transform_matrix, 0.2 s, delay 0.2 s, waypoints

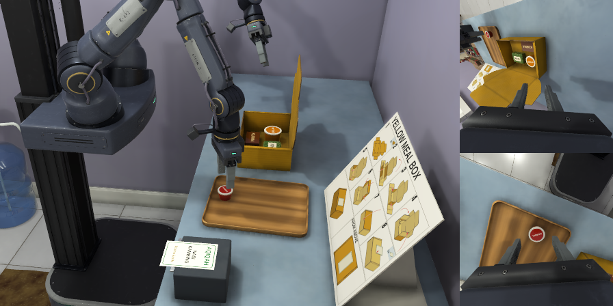R 457 -273 875, 0 0 -100, -43 90 0, 64. L 525 222 1018, 29 -57 -77, 18 82 -54, 35. Base. Camera 578 -1299 1593, -9 84 -53, 99 12 2
right matrix: -0.905 -0.426 0.000 0.457 -0.426 0.905 0.003 -0.273 -0.001 0.003 -1.000 0.875; gripper: 0.064
left matrix: -0.939 0.182 0.293 0.525 -0.017 0.825 -0.565 0.222 -0.345 -0.536 -0.771 1.018; gripper: 0.035
base: 0.000 0.000 0.000

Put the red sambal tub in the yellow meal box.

right matrix: -0.905 -0.426 0.000 0.456 -0.426 0.905 0.003 -0.274 -0.001 0.003 -1.000 0.824; gripper: 0.061
left matrix: -0.941 0.176 0.289 0.525 -0.015 0.831 -0.555 0.221 -0.338 -0.527 -0.780 1.018
base: 0.001 -0.001 0.001
